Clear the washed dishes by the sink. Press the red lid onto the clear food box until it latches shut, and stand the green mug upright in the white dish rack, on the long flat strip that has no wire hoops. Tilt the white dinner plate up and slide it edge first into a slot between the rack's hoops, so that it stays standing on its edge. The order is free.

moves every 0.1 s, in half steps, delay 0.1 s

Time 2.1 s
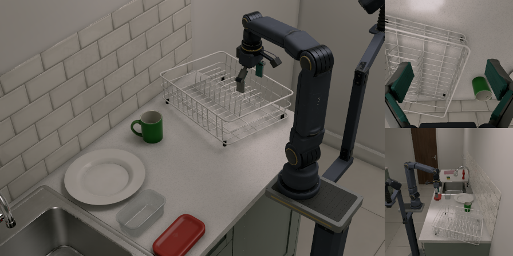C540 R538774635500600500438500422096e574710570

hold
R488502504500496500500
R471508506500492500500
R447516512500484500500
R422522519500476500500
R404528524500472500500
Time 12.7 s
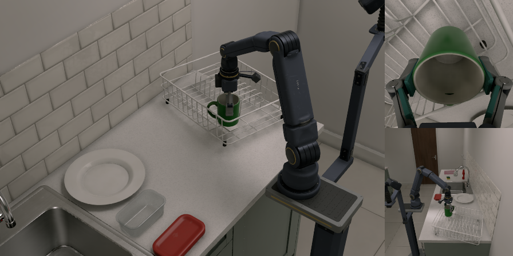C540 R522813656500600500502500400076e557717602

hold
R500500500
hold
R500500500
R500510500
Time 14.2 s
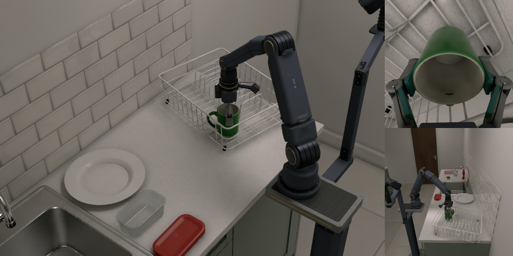C540 R522823656501600500502500400076e554720607

hold
hold
hold
hold
hold
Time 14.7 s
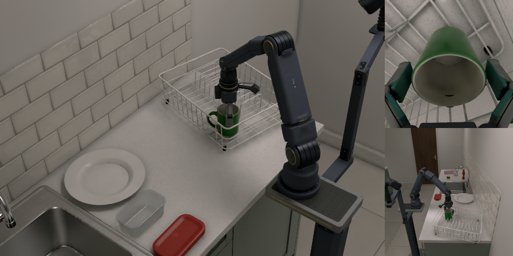C540 R522824656501600500502500400096e554720607

hold
R500480500
R499458496
R492444473500496500500
R484442446500492500500
R476460417502490500500
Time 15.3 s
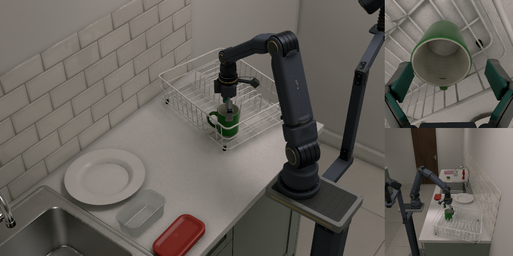C540 R521814652500600500504500400096e556717602

R470484393502486498500
R467498385500484498500
R467502384498484498500
R467510384500486498500
R467518385500486498500
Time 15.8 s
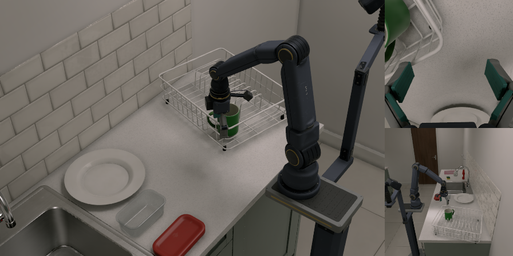C540 R513811623502600502518501402096e561712585

R467524385498484498500
R467526385498484500500
R467528385500486500500
R467528385500486500500
R467528385498484498500
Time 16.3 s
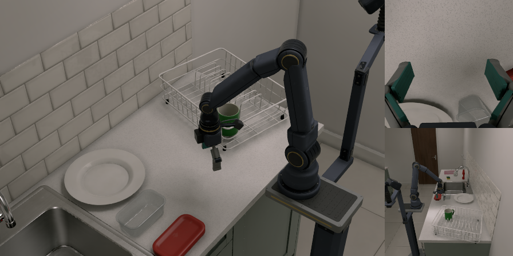C540 R505817591503600503531502405096e559711579

R467528385498484498500
R465530386500486500500
R467530385500486500500
R468528393498486500500
R472524405498488500500
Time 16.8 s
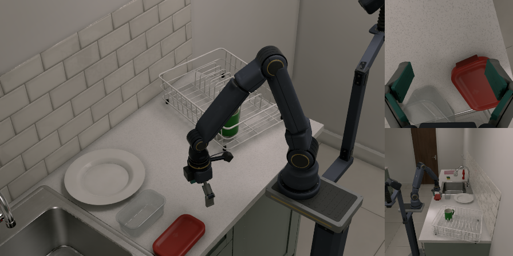C540 R497825560504600505545503411096e545715577

R480520428498492500500
R485514454498494500500
R491508477
hold
hold
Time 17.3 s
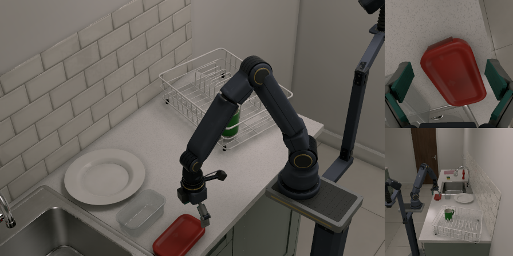C540 R492829546503600505550502413096e535719573

hold
R502512500
R502526500500500498500
R502540500
R502546500
R502540500
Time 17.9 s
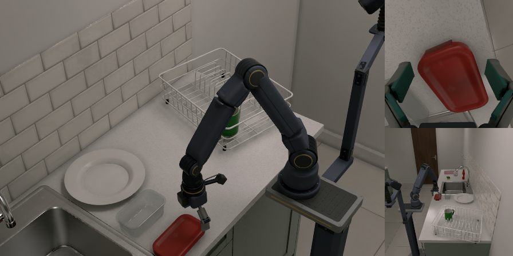C540 R493834547504600504550502413096e531721572

R500528500500498500481
R500514500
R500508500
hold
hold
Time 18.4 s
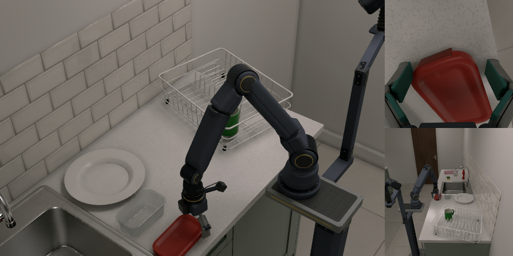C540 R493841546504600504551501414096e526724571

hold
hold
hold
hold
R498486502500500502491
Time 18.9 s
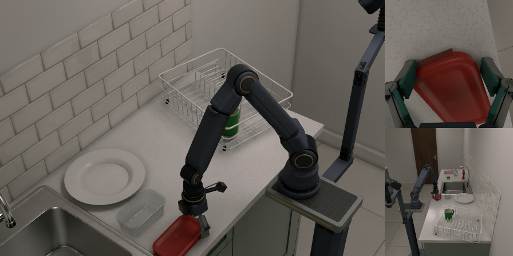C540 R493841546504600504551502414085e526724571

R495472505
R484456512499502504500
R471444522497502508500
R454442535498500512500
R440448545496500517500
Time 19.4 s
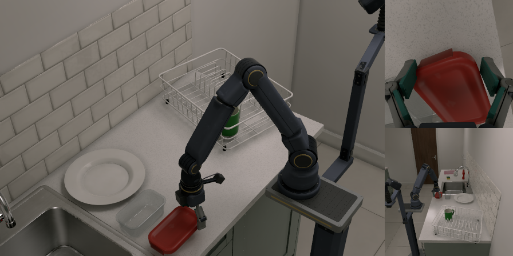C540 R489832549500600503550503413084e533720574

R436464550497500519500
R442480545496500517500
R456490535498500512500
R471494522497500510500
R485496510
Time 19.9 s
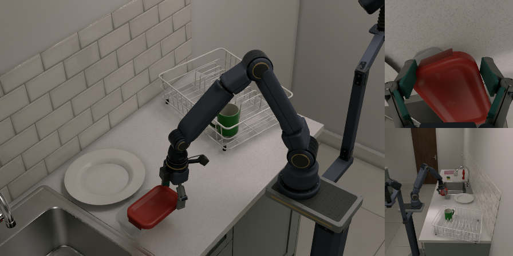C540 R474823561486599500549507413084e536719580

hold
hold
hold
R500500500
R495506505
R487516510
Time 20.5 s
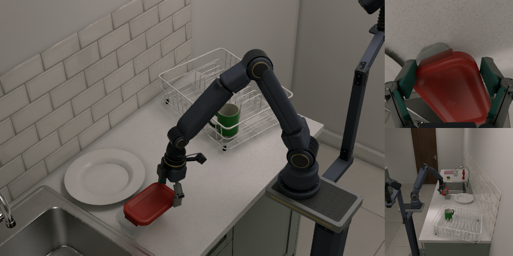C540 R472822562484599499549507413084e536719580

R480524515500500498500
R475528520
R477522520
R480512515500500500500
R485504508
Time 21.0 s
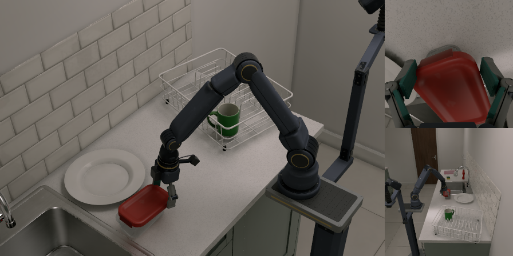C540 R467828566485599499549507413084e529723583

R488500502
R490500499502500500500
R492500497501500496500
R495502497499500492500
R498502498499500490500
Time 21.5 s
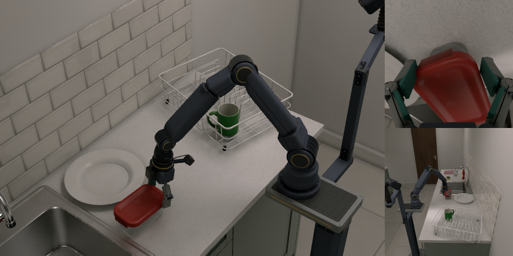C540 R464829567487599500550506413084e527725583

R498502500500500488500
R498502498500500488500
R498504498498500488500
R498502500499498490500
R500502500501498494511
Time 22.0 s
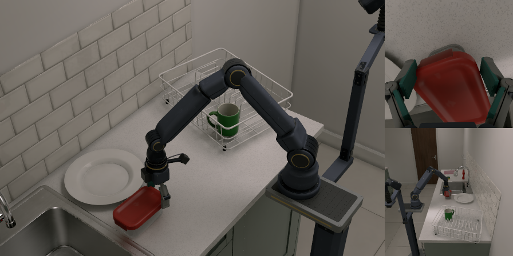C540 R463830567498600499550500413084e522729585

hold
hold
hold
hold
hold
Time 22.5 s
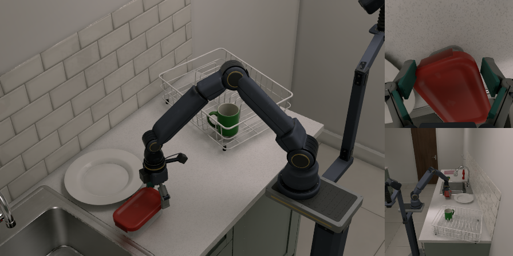C540 R463830567500600500551499414089e521730585

hold
hold
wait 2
R500484500
R498468498500500500460
R486460490500500500460
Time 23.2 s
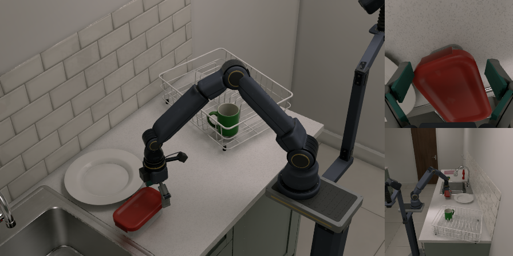C540 R463827567500600500551499414096e522729584

R473464478500502500460
R461480467
R454496462500500500460
R456506462500500500460
R461512467500500500460
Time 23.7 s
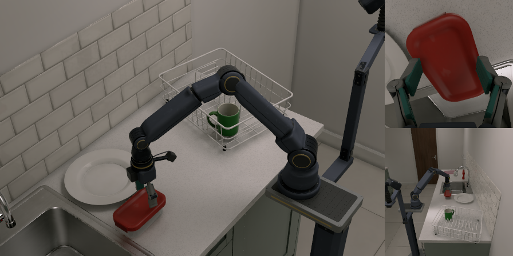C540 R454822559501600500550499414071e518731581

R477518479500500502460e475524496
R491522493500500502467
R498520500
R500518500
R500522500
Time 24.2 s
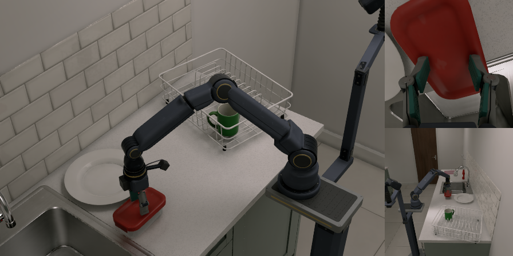C540 R450825555500600500550500413056e513737579

R500528500
R500528500
hold
hold
hold
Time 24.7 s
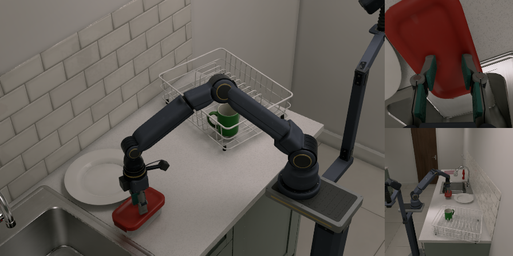C540 R450825554501600498550498414030e512737579

hold
hold
hold
R498500500500500500500
hold
R500502498
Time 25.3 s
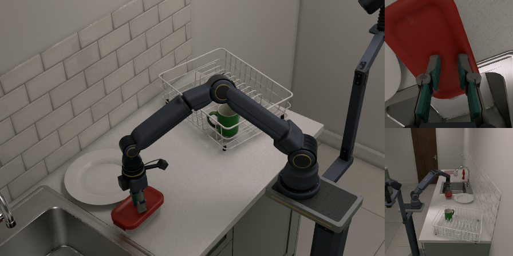C540 R449824554503600496550495414024e512738580

hold
hold
R499486508500502500520
R498472516496508499500
R495472535489518495500
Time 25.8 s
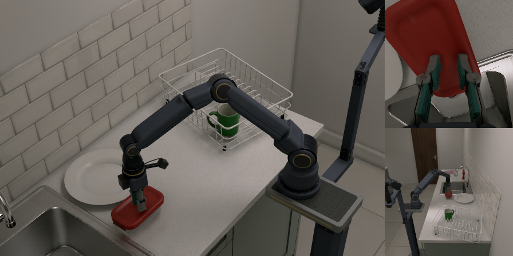C540 R449823555502600497549496413024e512737580

R494484557485526492500
R491494580479536493500
R489500593475544492500
R489506603471548494500
R487514605469548496500
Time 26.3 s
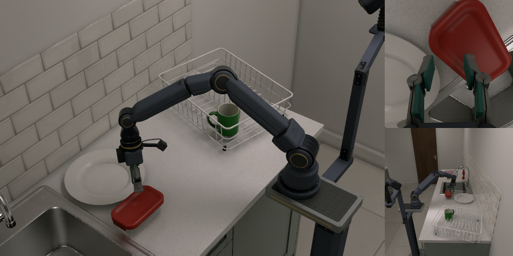C540 R447820574505597476518476405044e514739593

R485516607468548501500
R485516607468550503500
R485516607470550504500
R485518605471548508500
R484516601471546510500
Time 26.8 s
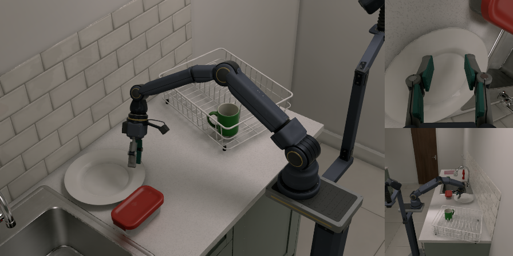C540 R443824604486586450476448418044e518748614

R486516597475544512500
R490518582482538513500
R491520564485530510500
R492520544489520508500
R496518527495514505500
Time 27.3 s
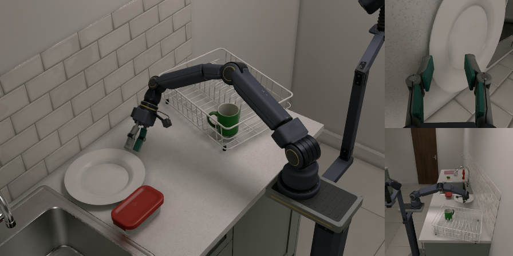C540 R439830626459572444457430442044e525759629

R498512512
R498504502500502502500
R500500500
R500500500500500500500
R500500500
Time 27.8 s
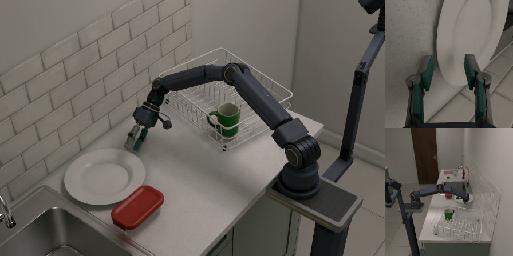C540 R439831629455570445456428446044e527762632

R500502500
R497510494
R493520491498498500500
R492528489
R493530491
R498526498
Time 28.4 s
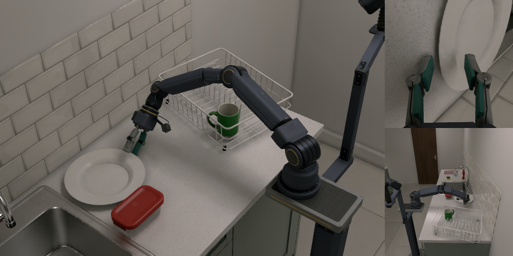C540 R438835627455569443457428446044e525765632

R502522502
R495518495
R485514482
R482508476
R487504480
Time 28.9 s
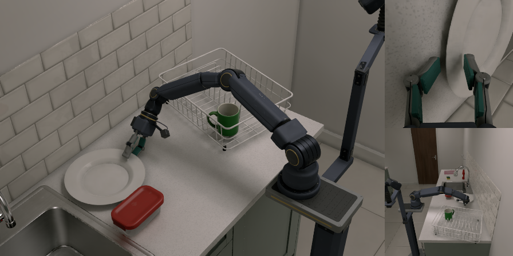C540 R436840626455570444457428446042e523767632

R492502487
hold
hold
R500502498498500500460
R500502498498500500460
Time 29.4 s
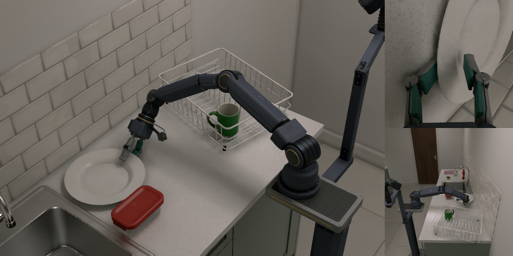C540 R434840623455569444457428446041e522768630

R500502498500500500460
hold
hold
R500500500500500500460
R498500500
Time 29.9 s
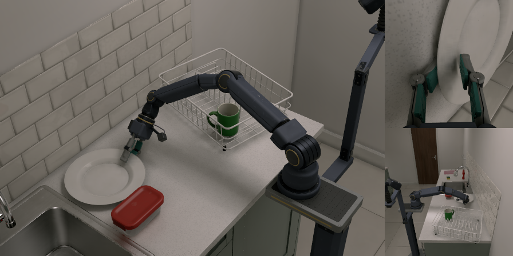C540 R434840623455569444457428446026e522768631

hold
hold
hold
R500502500502500498500
hold
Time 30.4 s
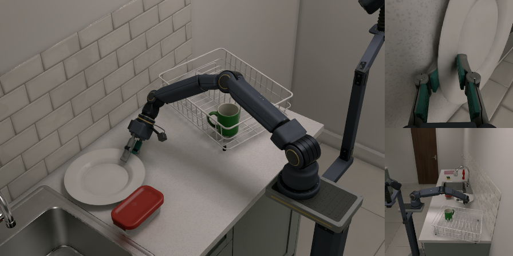C540 R434840623454568442458427447023e522768631

hold
R500490498
R500480498
R500474498
R498474498
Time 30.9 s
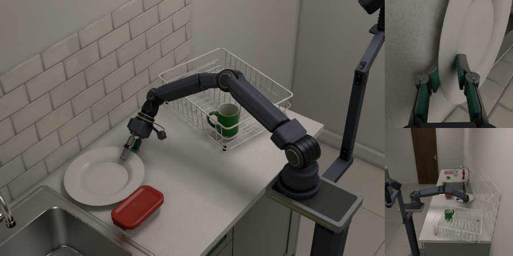C540 R434837622455568442457427447021e522767631

R495464497
R495454493
R493448491
R490448487
R488444486
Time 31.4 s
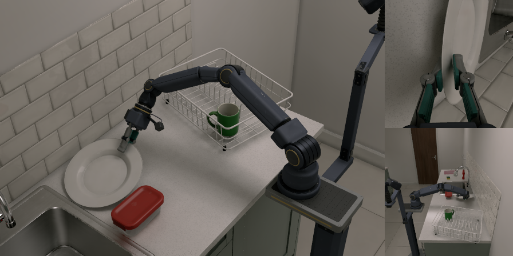C540 R432826620455568442457427447010e523761628

R490436485
R503418493504500497500
R521402503507498495500
R544398514511494492500
R564402523515492490500
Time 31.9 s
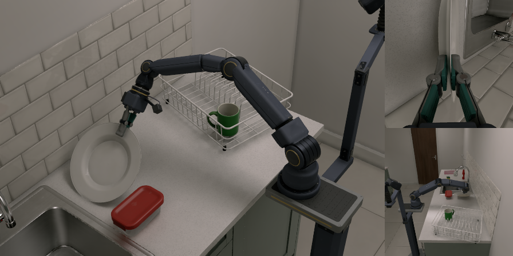C540 R434805619458572445456431443004e525750623

R577410529518488487500
R581416531520486487500
R586424536524484484500
R586426538528480484500
R587428540532478485500
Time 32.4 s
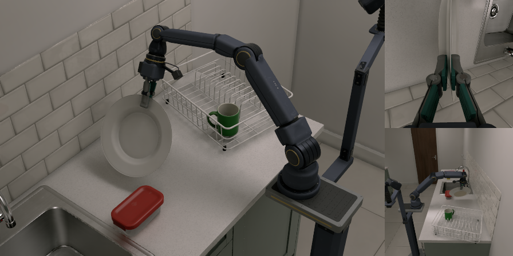C540 R456782628478588459455453424003e534735615

R585428542534476487500
R585428546534474487500
R585426546533472487500
R584426549533472489500
R582428553533470493500
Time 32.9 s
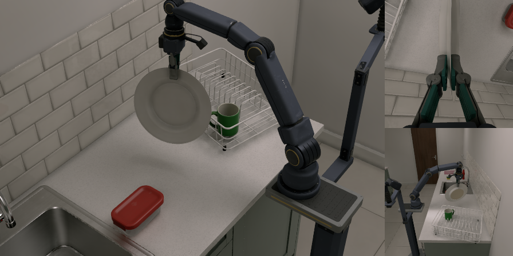C540 R480763640498599488472488405003e541725607

R583432557534468495500
R585442558534464497500
R588466566534460499500
R591492572532458499500
R592508576526456500500
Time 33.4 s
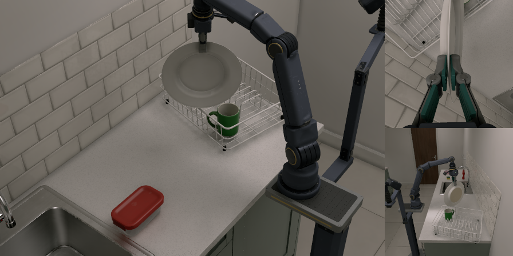C540 R503750657498598520505520402003e555716598

R588512576523454503500
R584514577517454504500
R575514574510454503500
R564512566506460501500e526506529
R548510552504468501500
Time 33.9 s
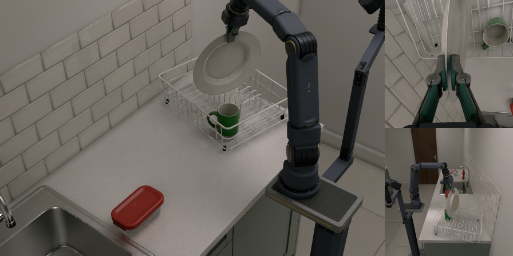C540 R526754677483594530544535417003e567713593

R533506536504478499500
R519502519502488500500
R507498509
R503498504502498502500
hold
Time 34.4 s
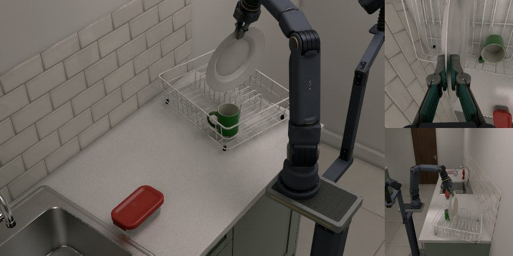C540 R532756684478593528556536425003e571715599

hold
R502514500
R504532501502502502500
R504540501e492496489
R502540498
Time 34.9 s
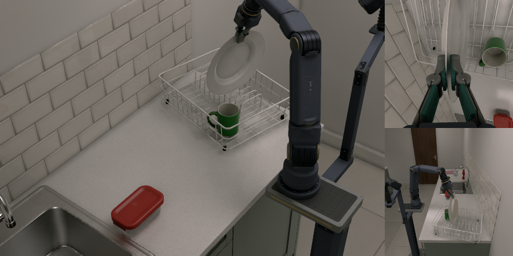C540 R533761685478593530555537425003e571714598

R502542498
R504540497
R502534500498500500500
R498526502
R497522505498500498500
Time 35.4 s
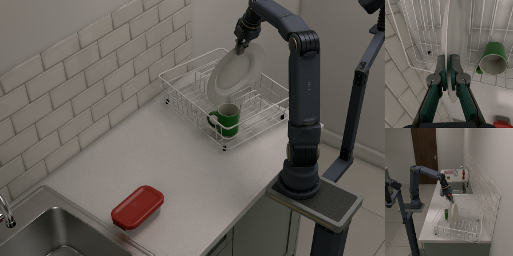C540 R533773685478593529555536425003e570714598

R495518505495500497500
R493516507
R495512507498500500500
R499506504
hold
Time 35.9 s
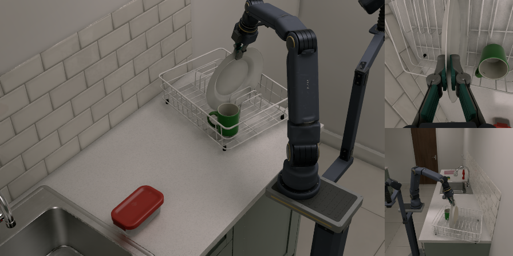C540 R532778686480595525556532424003e569716602

hold
R500496500
hold
hold
hold
R500500500500500500538
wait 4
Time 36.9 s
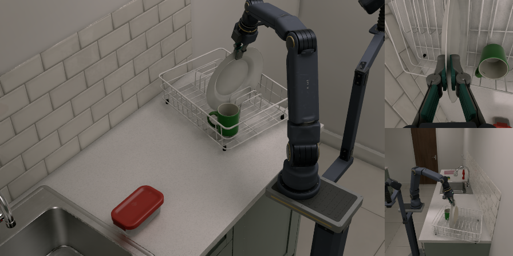C540 R532778686480595525556532424004e569716603

hold
hold
hold
hold
hold
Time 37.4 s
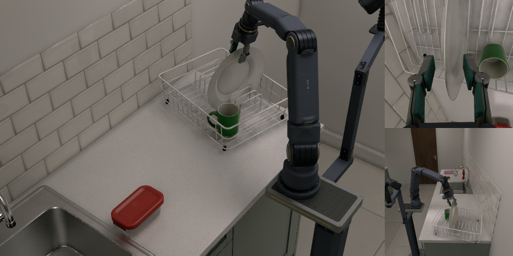C540 R532778686480595525556532424044e569716602

R500496498
R501484496
R505466493500500500508
R510446488
R510432486500500500540
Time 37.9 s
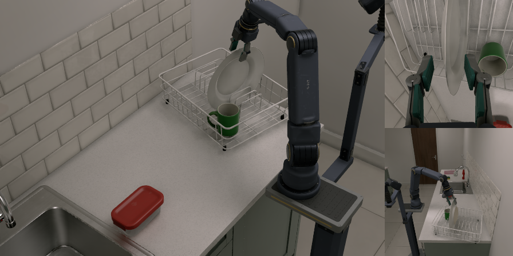C540 R532774685480595525556532424044e569715601

R508428489
R505436493500500498540
R502456498500500498540
R502476498500500500539
R502490500
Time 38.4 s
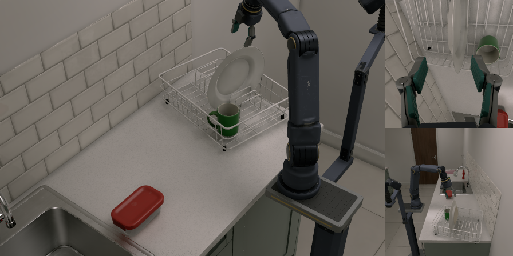C540 R534757683481595526556532424066e569714599

hold
hold
hold
hold
hold
